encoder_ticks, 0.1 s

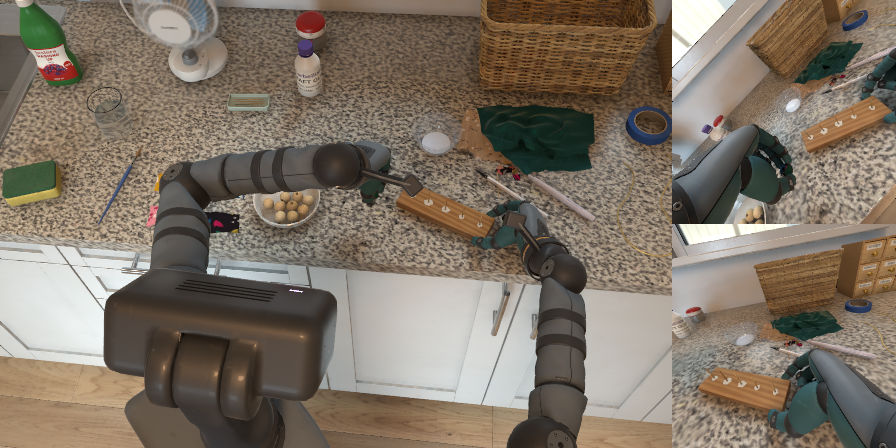R joints 73 5 -75 47 -80 39 -161, 577 137 17, -25 66 -71, 94 35 0, 28, tips 15 17 124, 15 76 126, 6 45 63, -10 43 56, -22 41 51. L joints 59 60 -44 120 47 -105 72, 451 280 77, 0 0 -100, -85 -52 0, 15, tips 15 -32 124, 21 -62 125, 4 -63 125, -12 -58 122, -28 -60 109. Torso joints 708. Camera 31 -244 1015, 30 46 -84, 79 -61 -6
2877,2104,1197,2581,1138,2492,218,28,15,17,124,15,76,126,6,45,63,-10,43,56,-22,41,51,2722,2736,1543,3416,2588,856,2862,15,15,-32,124,21,-62,125,4,-63,125,-12,-58,122,-28,-60,109,708

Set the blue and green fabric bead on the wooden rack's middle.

2877,2104,1197,2580,1139,2493,218,13,17,38,120,17,56,122,6,45,63,-10,43,56,-21,41,52,2735,2709,1534,3392,2578,854,2849,0,15,-39,123,21,-58,124,4,-61,124,-12,-58,122,-28,-60,109,708
